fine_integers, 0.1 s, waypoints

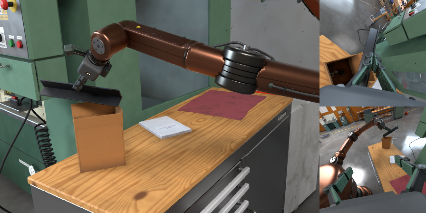R 508 -98 494, 2 88 -47, 100 -1 3, 138. L 833 639 266, 80 -11 -59, 30 -78 55, 4. Camera -146 1268 539, 66 -68 -30, -73 -69 -4
50837,-9781,49409,-15611,-15709,-9712,13800,83296,63915,26633,23845,7588,11468,446

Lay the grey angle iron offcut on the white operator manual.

50701,-9937,49459,-15599,-15707,-9736,13797,82827,59776,27830,25802,6422,12089,0
